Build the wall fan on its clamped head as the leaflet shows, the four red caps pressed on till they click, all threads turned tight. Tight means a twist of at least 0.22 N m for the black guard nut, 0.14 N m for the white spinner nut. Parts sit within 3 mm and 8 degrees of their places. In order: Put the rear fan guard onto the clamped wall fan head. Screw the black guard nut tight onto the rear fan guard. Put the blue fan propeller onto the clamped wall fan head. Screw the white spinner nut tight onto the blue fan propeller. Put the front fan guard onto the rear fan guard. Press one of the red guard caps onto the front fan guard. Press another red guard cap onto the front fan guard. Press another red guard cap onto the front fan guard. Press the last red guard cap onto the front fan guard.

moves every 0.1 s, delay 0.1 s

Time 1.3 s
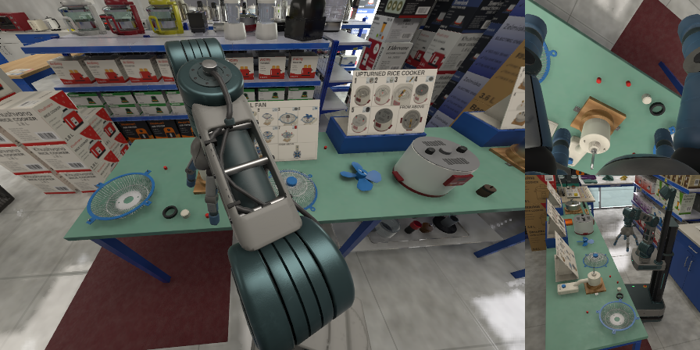C546 R478587321500600500401500513161t500407658i593500658m500593658r407500658e506551262 E507547

hold
R500497500
R500490500e500491500
R500482500e500482500
R501476500e500478501
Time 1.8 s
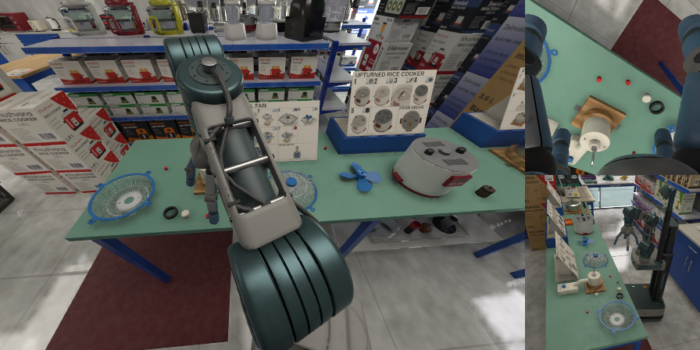C546 R478586321500600500401500513161t500407658i593500658m500593658r407500658e506552263 E508547

R501475500e500479502
R500477500e500479501
R500481500e500479499
R500489500e500482497
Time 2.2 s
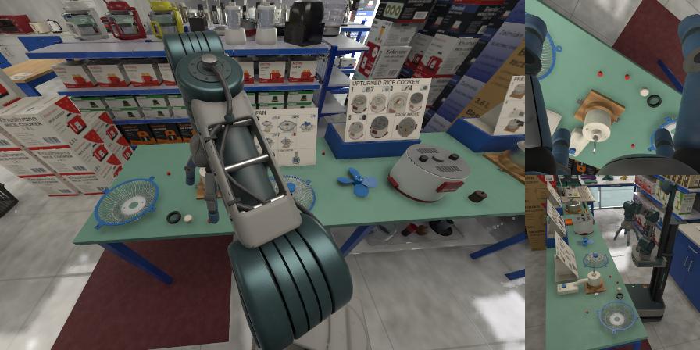C546 R478585321500600500401500513161t500407658i593500658m500593658r407500658e506551263 E507547

hold
hold
hold
hold
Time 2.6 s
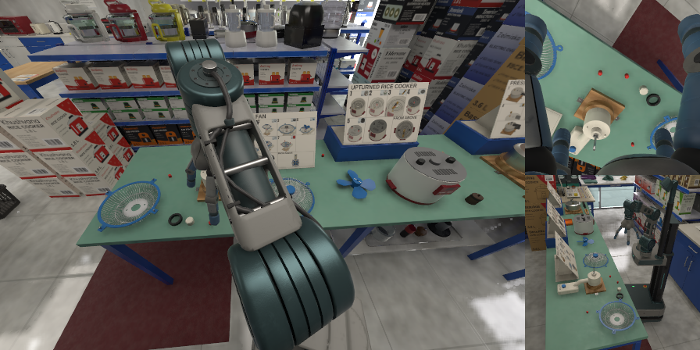C546 R478587321500600500401500513161t500407658i593500658m500593658r407500658e506551262 E507547

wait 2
R499501503500501500500
R497503507501504501500
R494505511502506501500e503500507
R492507515502508502500e505500511
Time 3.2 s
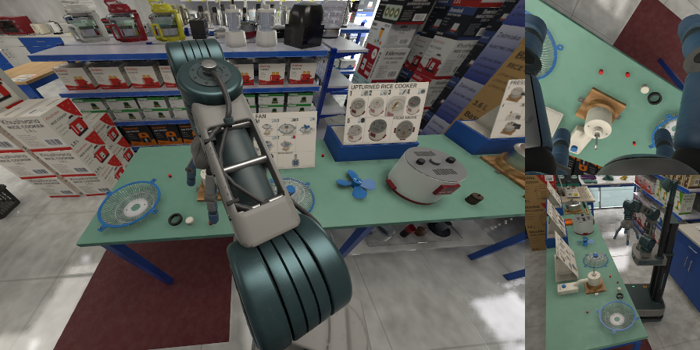C546 R477587323499600501401499516161t500407658i593500658m500593658r407500658e506551263 E507547

R491510521503511503500e504500513
R489512524503514503500e504500515
R488513526504515504500e506500517
R487515529504517505500e509500519
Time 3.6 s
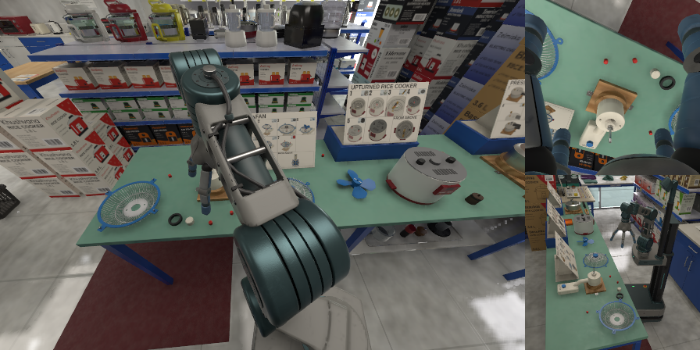C546 R472592333497600505406495534161t500407658i593500658m500593658r407500658e508551271 E507547

R487516531505519506500e510500521
R487517531505521507500e512500521
R487518530505522508500e515500522
R488518529504522508500e517500524
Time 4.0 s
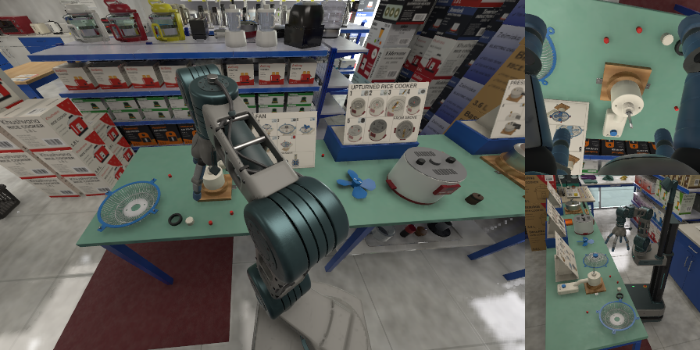C546 R467598344492599512418486555161t500407658i593500658m500593658r407500658e510551277 E507547

R489518528504523509500e519500524
R490518526504523510500e520500521
R493518524504523511500e521500519
R495518521503522512500e522500517
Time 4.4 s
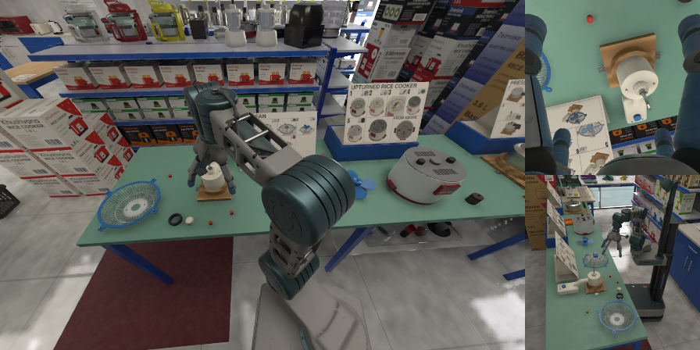C546 R461607358485596523447473580161t500407658i593500658m500593658r407500658e518551289 E507547

R496517518503521512500e522500516
R497516514502520512500e522500514
R499514511502519512500e521500511
R500513509501517512500e520500509
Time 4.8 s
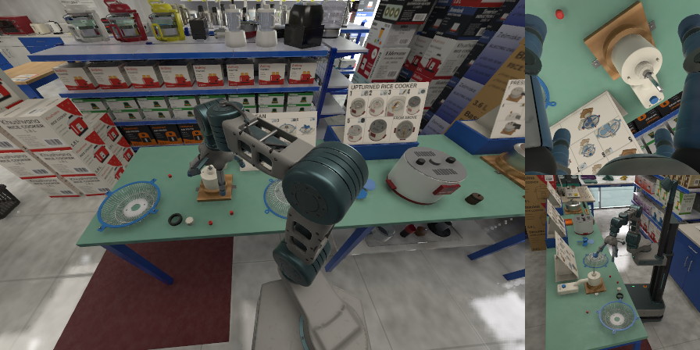C546 R460614364479593531475465590161t500407658i593500658m500593658r407500658e525551294 E507547

R501512506501515512500e519500507
R502510504501514511500e518500506
R502508502500512509500e515500505
R502507501500509508500e512500504
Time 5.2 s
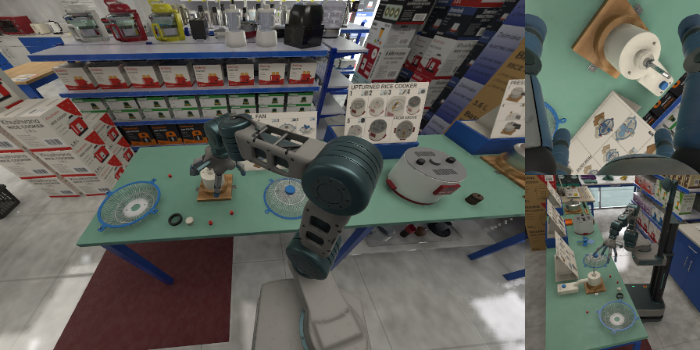C546 R460619368473588538504461592161t500407658i593500658m500593658r407500658e532551297 E507547

R501506500500507507500e510500502
R501504499500505505500e508500501
R501502499500504503500e505500501
hold
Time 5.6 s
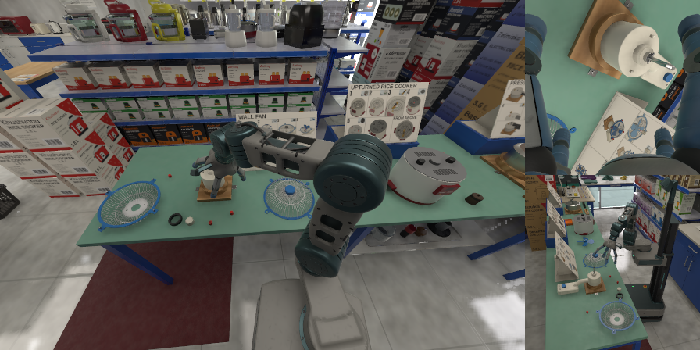C546 R460622368469586541518463591161t500407658i593500658m500593658r407500658e536551299 E507547

R500500500
hold
hold
R494501497501499503500t500511500i490500500m500490500r510500500
R485503493502499505500t500512500i488500500m500488500r512500500
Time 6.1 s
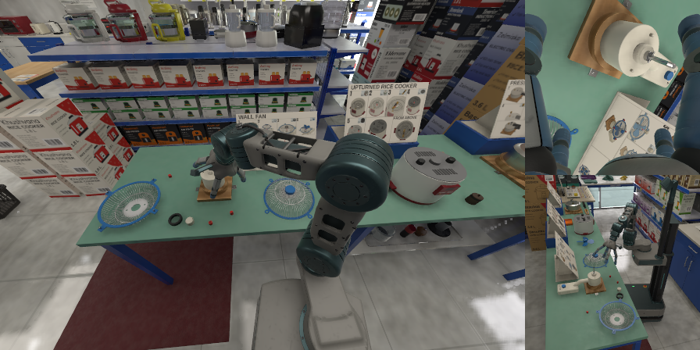C546 R459622368467585542521463590161t500410658i591500658m500591658r409500658e537551299 E507547

R473506487503498506500t500511500i489500500m500489500r511500500
R462509482504497507500t500511499i490500499m500490499r510500499
R452511477503497508500t500511500i489500500m500489500r511500500
R445512474502497508500t500511500i489500500m500489500r511500500
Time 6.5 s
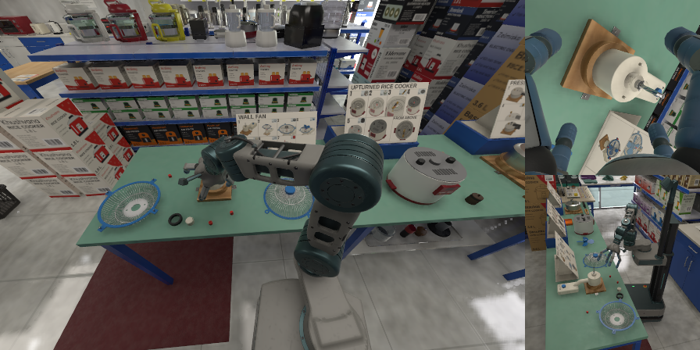C546 R444625361458579545522461589131t500427658i576500658m500576658r424500658e531551299 E508547

R442513473502496506500t500512500i489500500m500489500r511500500
R441513473501496505500t500511500i489500500m500489500r511500500
R441513473500496504500t500511500i489500500m500489500r511500500
R442514474500496504500t500512500i489500500m500489500r511500500
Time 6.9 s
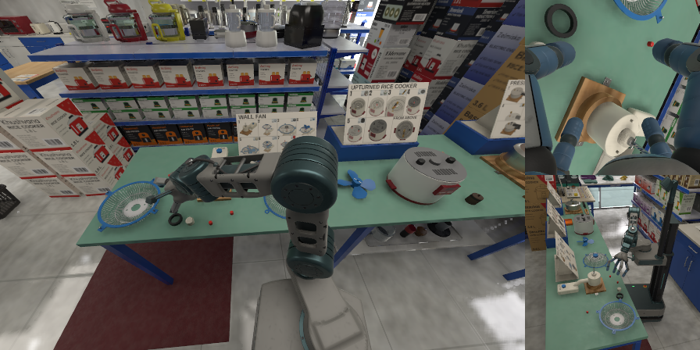C546 R422630351451575543520461590106t500439658i564500658m500564658r436500658e518553299 E508547

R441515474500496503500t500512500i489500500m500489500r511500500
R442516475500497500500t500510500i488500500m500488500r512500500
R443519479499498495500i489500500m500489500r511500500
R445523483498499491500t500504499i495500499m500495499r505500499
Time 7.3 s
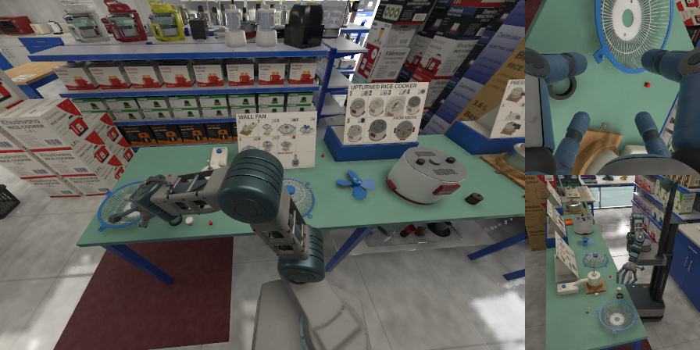C546 R394638339449576540515462591077t500454658i549500658m500549658r451500658e490560296 E507547

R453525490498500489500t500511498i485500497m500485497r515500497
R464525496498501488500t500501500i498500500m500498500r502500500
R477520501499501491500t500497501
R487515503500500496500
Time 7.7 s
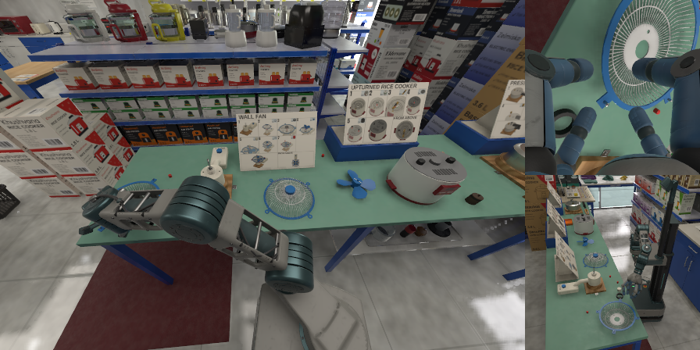C546 R378649336463585538510463592067t500457657i543500657m500543657r457500657e468573293 E507547

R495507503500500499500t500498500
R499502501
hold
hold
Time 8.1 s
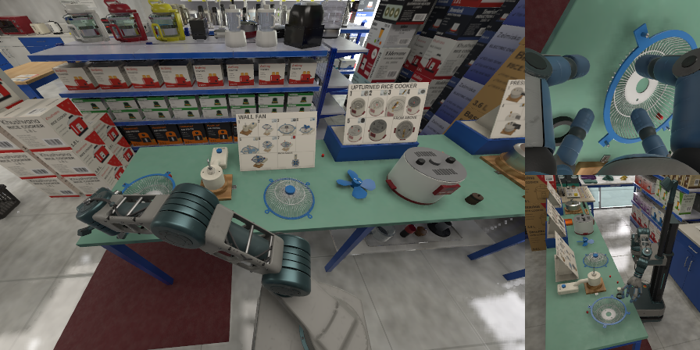C546 R377651337464585538510463592071t500455657i545500658m500545658r455500658e466575293 E507547

R505495503501499504500
R510492507502499508500
R518492514502499508500
R522494519501499506500
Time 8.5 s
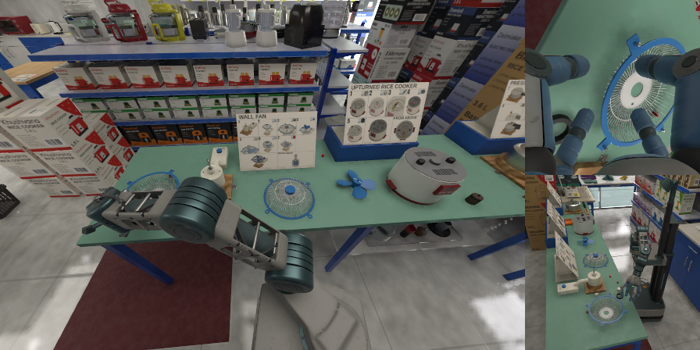C546 R379649339458582539512462592071t500455657i545500658m500545658r455500658e470572294 E507547

R523499523500500501500
R522503523499501496500
R515507518498501493500
R509508512498501492500
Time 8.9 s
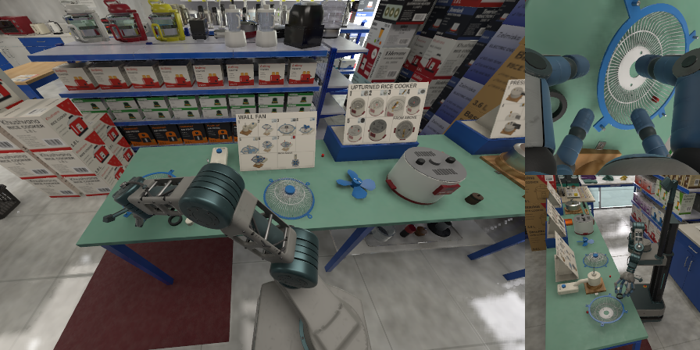C546 R388649348458582539512462592071t500455657i545500658m500545658r455500658e478568300 E507547

R504505506498501494500
R501501501
hold
hold
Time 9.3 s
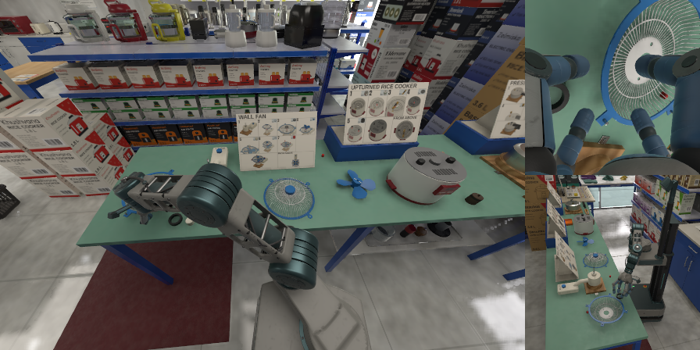C546 R390650350464585538510463593071t500455657i545500658m500545658r455500658e476570301 E507547

R501503503t500505500i495500500m500495500r505500500
R502507506
R504512510t500505500i495500500m500495500r505500500
R504515511t500505500i495500500m500495500r505500500
R503518510t500505500i495500500m500495500r505500500
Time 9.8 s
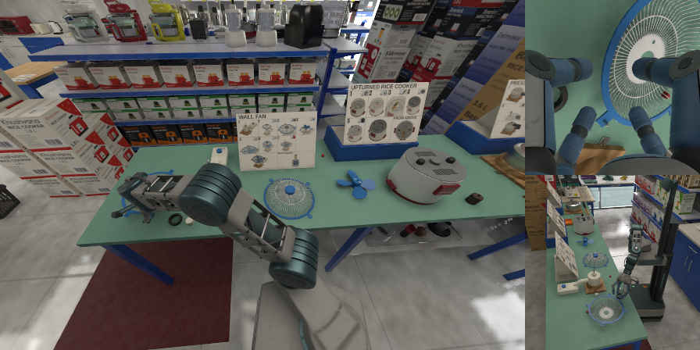C546 R391653353464585538510463592061t500460657i540500658m500540658r460500658e476571303 E507547

R501518509t500505500i495500500m500495500r505500500
R499517507t500505500i495500500m500495500r505500500
R498515504t500505500i495500500m500495500r505500500
R497511502t500505500i495500500m500495500r505500500
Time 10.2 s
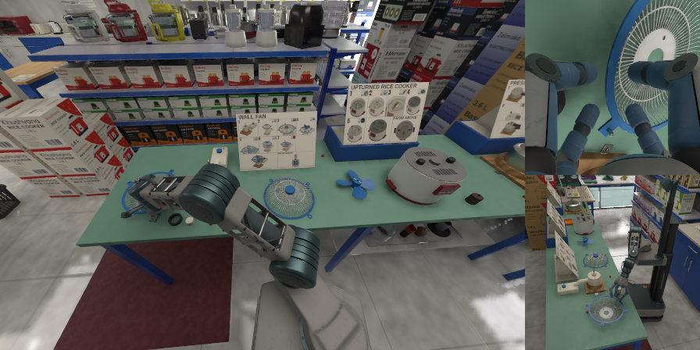C546 R391661356464585538510463593049t500467657i534500658m500534658r466500658e474574306 E507547

R498505501t500505500i495500500m500495500r505500500
R500502500t500505500i495500500m500495500r505500500
Rt500505500i495500500m500495500r505500500
R500500500t500505500i495500500m500495500r505500500
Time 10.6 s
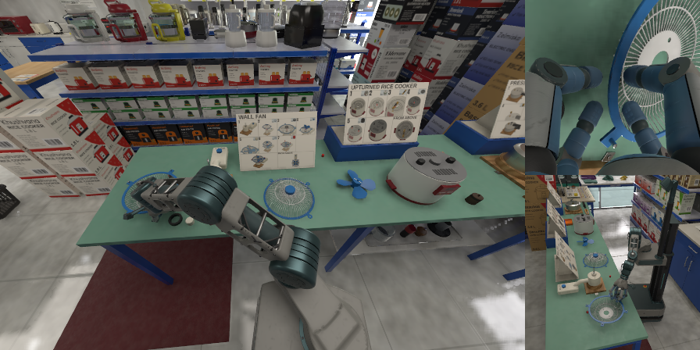C546 R391664357464585538510463592037t500473657i528500658m500528658r472500658e472576306 E507547

Rt500505500i495500500m500495500r505500500
Rt500505500i495500500m500495500r505500500
Rt500505500i495500500m500495500r505500500
Rt500505500i495500500m500495500r505500500
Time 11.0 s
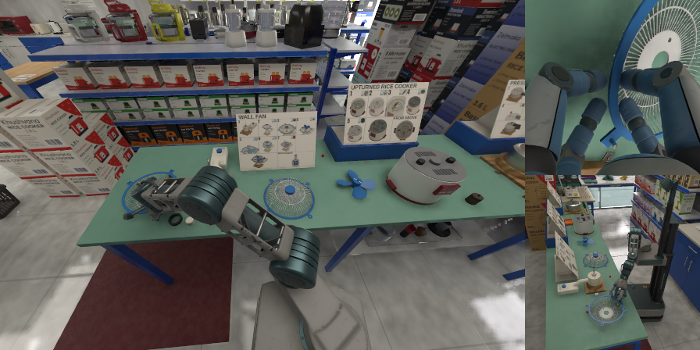C546 R390664357464585538510463592023t500480657i522500658m500522658r478500658e472576306 E507547

Rt500505500i495500500m500495500r505500500
Rt500505500i494500500m500495500r505500500
Rt500505500i500500499m500494500r505500500
Rt500505500m500494500r505500500
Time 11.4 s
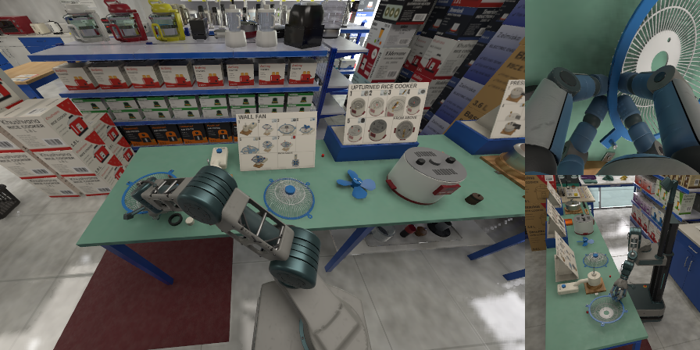C546 R390664357464585538510463592012t500486658i517500658m500517658r483500658e472576306 E507547

Rt500499500m500494500r501500500
Rt500499499m500493499
Rm500492498
Rt500507498i494500498m500492496r509500496
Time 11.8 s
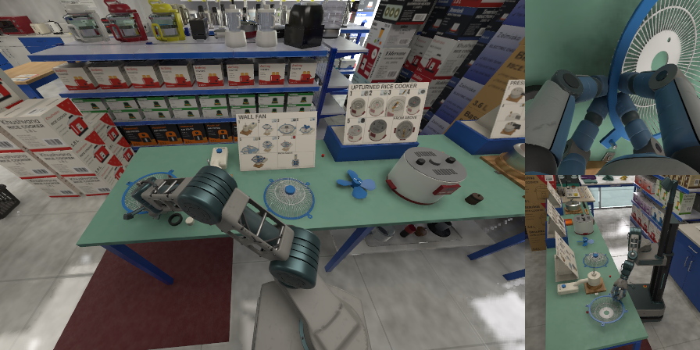C546 R390664357464585538510463592008t500486658i519500657m500513659r485500658e472576306 E507547

Rt500515493i482500491m500482488r521500488
Rt500521487i473500483m500471479r531500479
R501496500t500521486i473500482m500469477r532500477
R501491499t500520487i475500483
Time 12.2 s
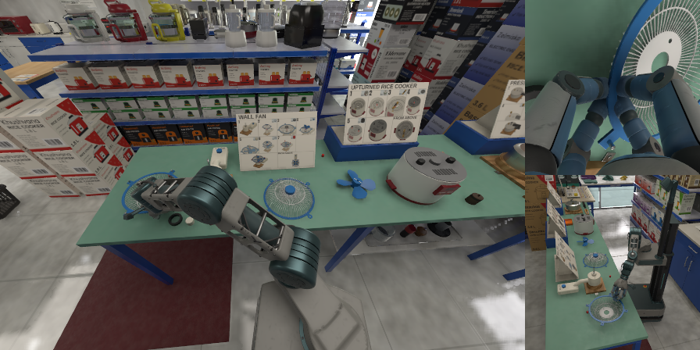C546 R391664357464586538510463593000t500490656i513500655m500509657r488500657e473576306 E507547

R505482499501501500500t500519488i476500484
R510473499r530499479
R517462500500503500500
R524456501500504500500
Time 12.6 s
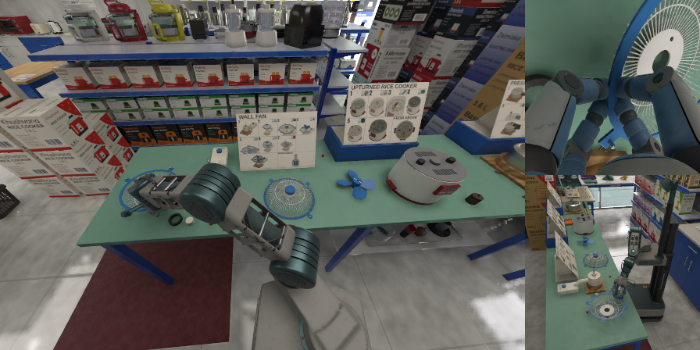C546 R393657357465585538510463592000t500490656i513500655m500509657r488500657e476573305 E508547

R530451502500505500500
R535449503500506500500
R538449504500508500500m499471478r531499478
R540451505500508500500
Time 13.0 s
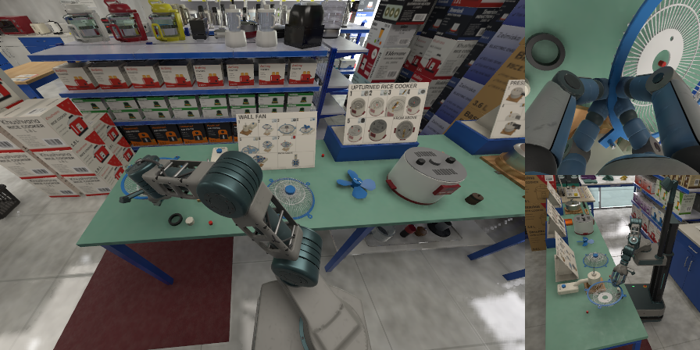C546 R405638358467586540517463592000t500490656i513500655m500509657r488500657e488562302 E508547

R541453505500508500500m499471478
R544455506500508500500m499471479r531499479
R547461506500509499500m499471479r531499479
R550468507500509499500i477499484m498471478r531499478
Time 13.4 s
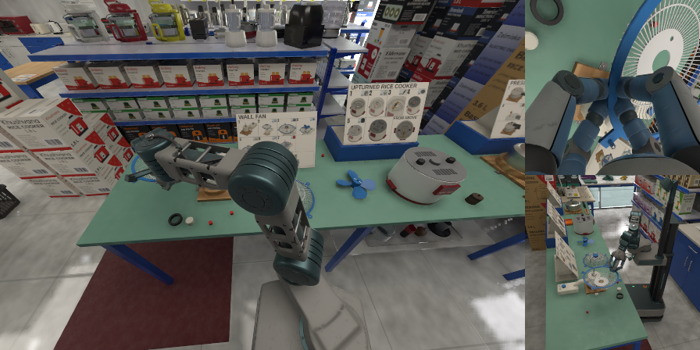C546 R425615360472586544529464589000t500490656i513500655m500509657r488500657e507554298 E508547

R552478509501508500500i477499484m498471478r531499478
R552488509501507500500i477499484m498471478r531499478
R544499507501506500500i477499484m498471478r531499478
R532506505500505500500t499519488i477499484m498471478r531499478
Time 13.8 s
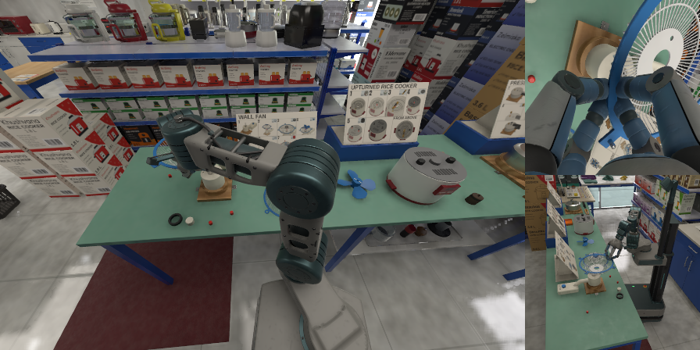C546 R444608363477585547537464585000t500490656i513500655m500509657r488500657e518552296 E507547

R518509503i477499485m498471479r531499479
R509508501t499519489i477499485m498471479r531499479
R503505500t499519488i477499484m498471478r531499478
R501502499501501500500t499519488i477499484m498471478r531499478
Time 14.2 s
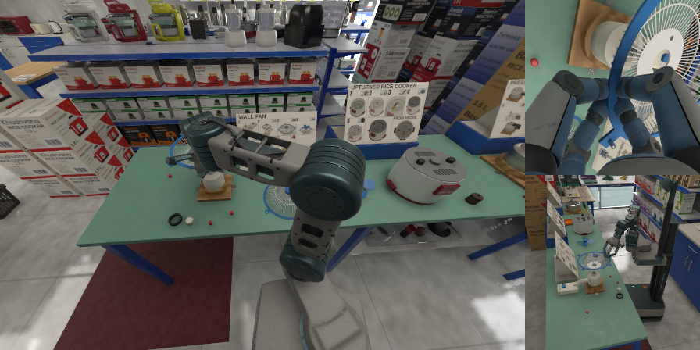C546 R453611365479586547541464584000t500490656i513500655m500509657r488500657e526551295 E507547

R500500500t499519488i477499484m497471478r531499478
Rt499519488i477499484m497471478r531498478
Rt499519488i477499484m497471478r531498478
Rt499519488i477499484m497471478r531498478
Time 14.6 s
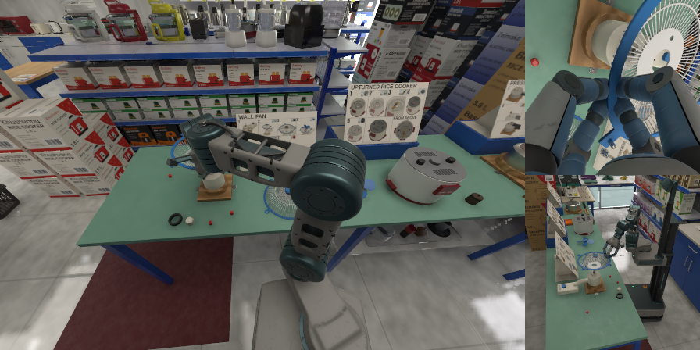C546 R454612365479585548541463583000t500490656i513500655m500509657r488500657e525551295 E507547

R499499500501500499500t499519489i477499485m497471479r531498478
R498500502501502496500t499519489i477499485m497471479r531498478
R498504502501502495500t499519489i477499485m497471479r531498478
R499509501t499519488i477499485m497471479r531498478
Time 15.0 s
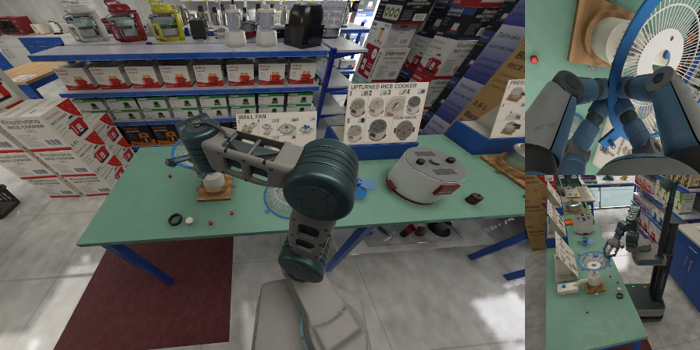C546 R453612365484586548541461583000t500490656i513500655m500509657r488500657e522551295 E507547

R501514500t499519488i477499485m497471479r531498478
R502521500t499519488i477499485m497471479r531498478
R500525500t499519488i477499485m497471479r531498478
R500526499t499519488i477499485m497471479r531498478
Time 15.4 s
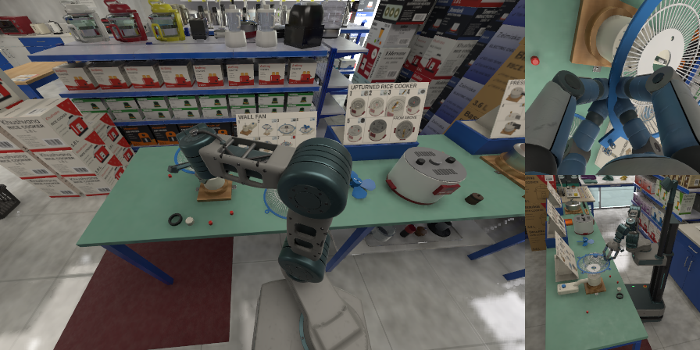C546 R453620365485586549541461582000t500490656i513500655m500509657r488500657e521551296 E507547

R501522499t499519488i477498485m497471479r531498478
R501517500t499519488i477498485m496471479r531498478
R500510500t499519488i477498485m496471479r531498477
R500504499t499519488i478498485m496471479r531498477
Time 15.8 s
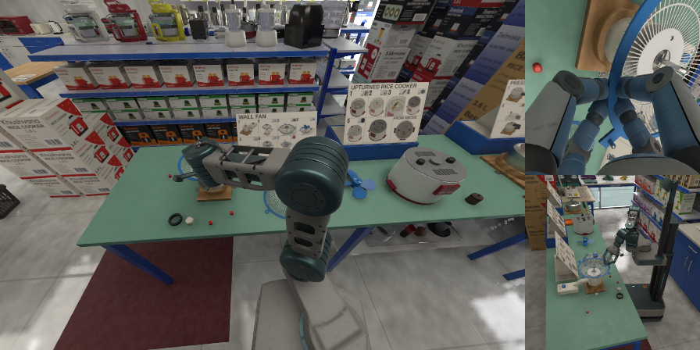C546 R453628365485586549541461582000t500490656i513500655m500509657r488500657e520552297 E507547

Rt499519488i478498485m496471479r531498477
Rt499519488i478498485m496471479r531498477
Rt499519488i478498485m496471479r531498477
R500500500t499519488i478498485m496471479r531498477
R500501500t499519488i478498485m496471479r531498477
R501503501t499519488i478498485m496471479r531498477
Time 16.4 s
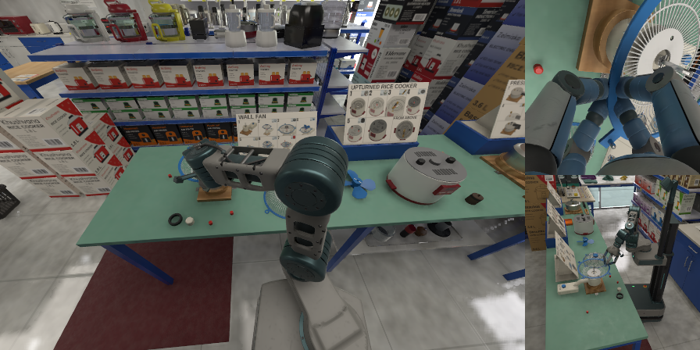C546 R453629365485586549541461582000t500490656i513500655m500509657r488500657e520552297 E507547

R501504501t499519488i478498485m496472479r531498477
R501506500t499519488i478498485m496472479r531498477
R500509499t499518488i478498485m496472479r531498477
R500510499t499518488i478498485m496471479r531498477
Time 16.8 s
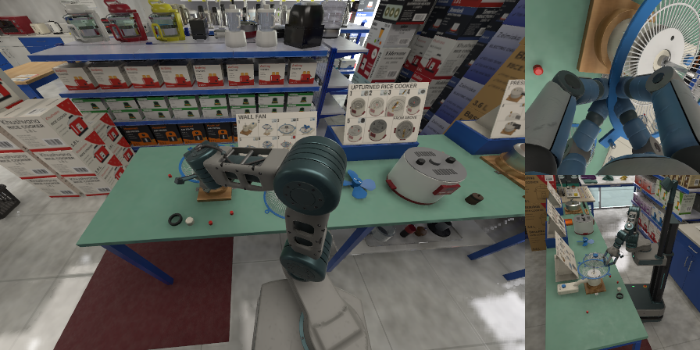C546 R453631365485586549541461582000t500490656i513500655m500509657r488500657e519552298 E507547

R500508500t499518489i478498486m496471480r531498478
R500504500t499518489i479498486m496472480r531498478
R501502500t499518489i479498486m496472479r532498477
Rt499518489i479498486m496472479r532498477
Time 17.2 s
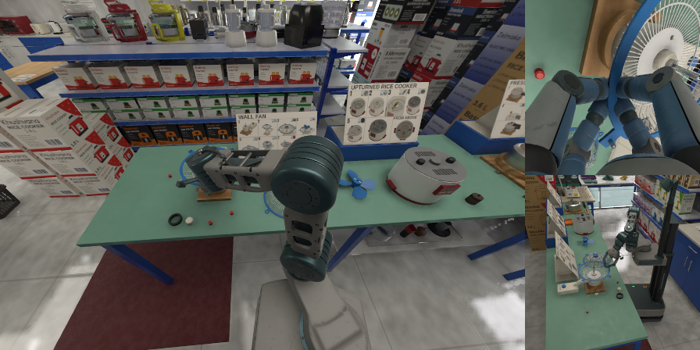C546 R453635365485586549541461582000t500490656i513500655m500509657r488500657e519552298 E507547

Rt499518488i479498486m495472479r532498477
R500499500t498518488i479498486m495472479r532498477
Rt499510495i489499494m497485491r517499490
Rt500500501i501500500m500500501r499500500
R500500500t500498500i502500500m500502500r498500500
Rt500496500i504500500m500504500r497500500
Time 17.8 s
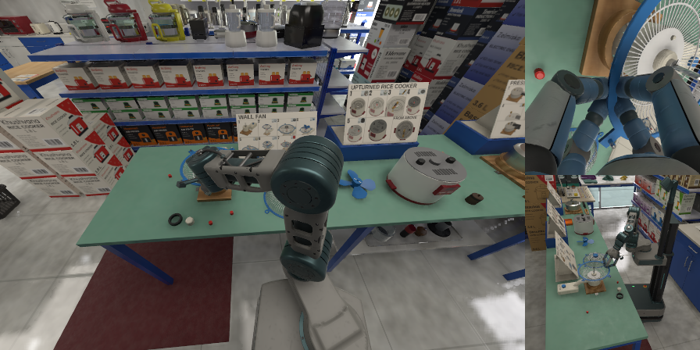C546 R453635365485586549541461582002t500489657i514500655m500510658r487500657e519552298 E507547

Rt500489500i511500501m500513499r490500500
Rt500481499i521500501m500522498r482500499
Rt500484500i516500501m500518499r485500500
Rt500492501i506500501m500509500r492500500
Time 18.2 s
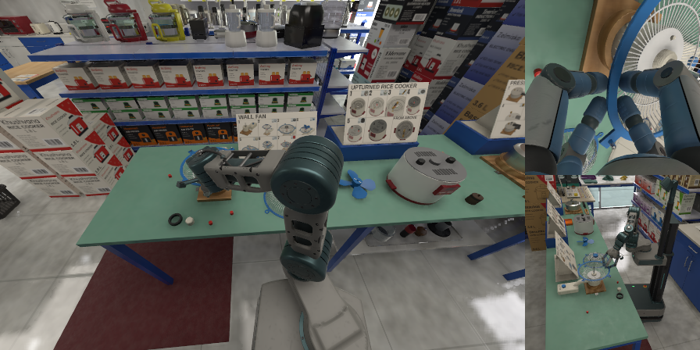C546 R453635365484586549541461582026t500477657i525500656m500522657r477500657e519552298 E507547

Ri499500501m500502501r498500501
Rm500499501
hold
Rr501500500
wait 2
Rt500505500i495500500m500495500r506500500
hold
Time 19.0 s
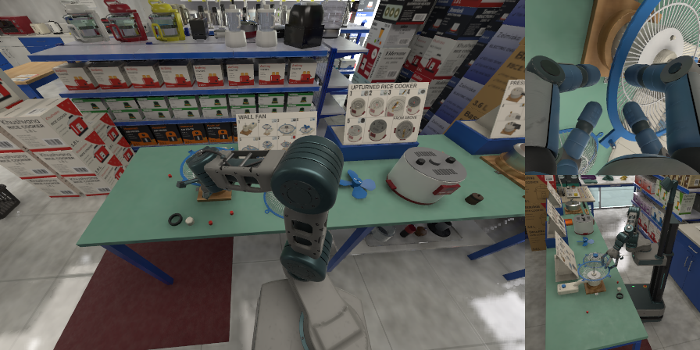C546 R453635365484586549541461582042t500469658i531500657m500530658r470500658e519552298 E507547

Rt500505500i495500500m500495500r506500500
Rt500505500i495500500m500495500r506500500
Rt500505500i495500500m500495500r506500500
Rt500505500i495500500m500495500r506500500
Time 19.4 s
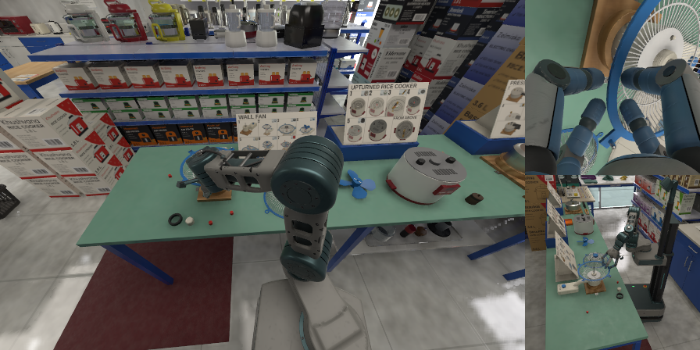C546 R453635365484586549541461582028t500477658i524500657m500524658r477500658e519552298 E507547

Rt500505500i495500500m500495500r506500500
Rt500505500i495500500m500495500r506500500
Rt500505500i495500500m500495500r506500500
Rt500506500i495500500m500495500r506500500
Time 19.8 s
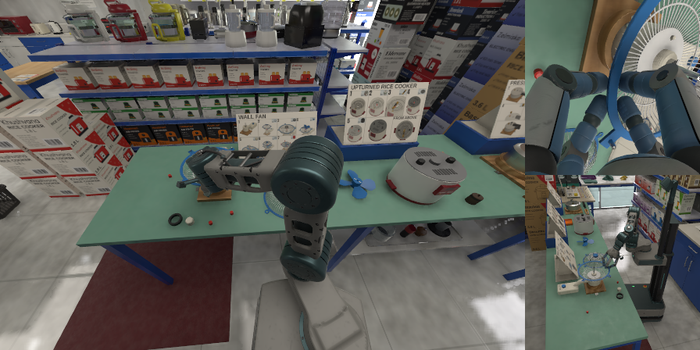C546 R453635365484586549541461582018t500482658i519500657m500519658r484500658e519552298 E507547

Rt500506500i495500500m500495500r501500500
Rt500506500i499500500m500494500r500500499
Rt500502500m500494500
Rt500502499i497500499m500497499r504500499
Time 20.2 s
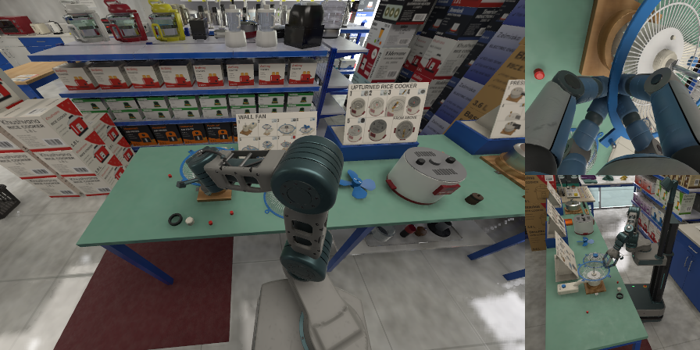C546 R453635365484586549541461582006t500489659i516500658m500514659r485500658e519552298 E507547

Rt500505497i491500496m500493496r509500496
Rt500508495i488500494m500490493r512500494
Ri489500495m500490494
Rm500491495r511500495
Rt500507497i491500496m500492496r510500495
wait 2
R499499499500501500500
R499499499500502500500
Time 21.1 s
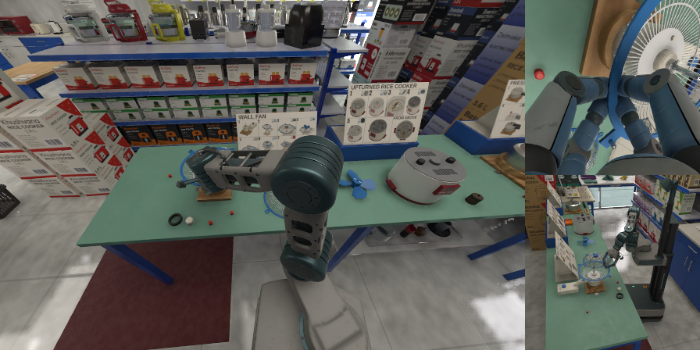C546 R453635365484586549541461582004t500489658i514500658m500512657r487500658e519552298 E507547

R499500499
hold
hold
Rt500505498i493499497m500494497r508499497
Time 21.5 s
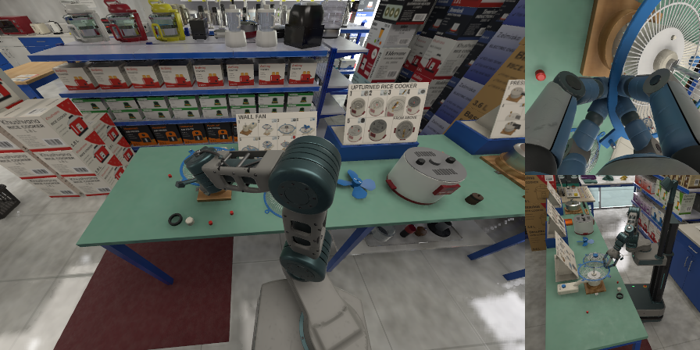C546 R453635365485586549542461582006t500488658i515500658m500513658r486500658e518552298 E507547

Rt500502499i498500499m500498499r503500499
Rt500499500i501500500m500501500r499500500
Rt500497500i503500500m500503500r497500500
Rt500495500i505500500m500505500r495500500
Rt500483499i517500499m500517499r483500499
Rt500482499i516500499m500519499
Rt500488500i510500500m500512500r489500500
